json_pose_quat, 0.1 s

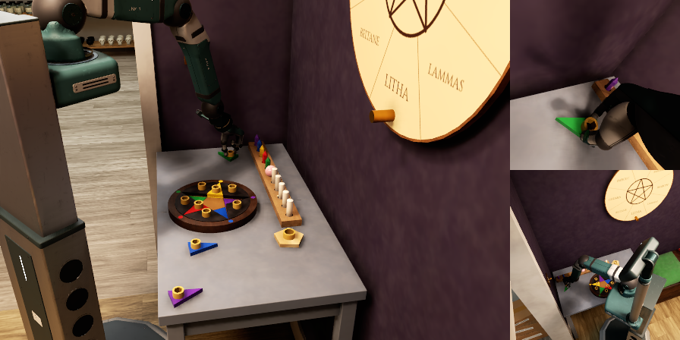R 648 21 28, -2 15 -99, 98 -21 -5, 12, tips 15 27 124, 15 64 125, 7 43 69. Base. Camera -519 -1061 782, 68 56 -46, 64 -77 1
{"arm": {"position": [0.648, 0.021, 0.028], "rotation": [0.067, -0.776, -0.626, -0.040], "gripper": 0.012, "thumb": [0.015, 0.027, 0.124], "index": [0.015, 0.064, 0.125], "middle": [0.007, 0.043, 0.069]}, "base": [0.000, 0.000, 0.000]}

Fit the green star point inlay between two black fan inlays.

{"arm": {"position": [0.647, 0.023, 0.028], "rotation": [0.025, -0.710, -0.704, 0.014], "gripper": 0.000, "thumb": [0.015, 0.031, 0.123], "index": [0.015, 0.061, 0.124], "middle": [0.007, 0.043, 0.066]}}
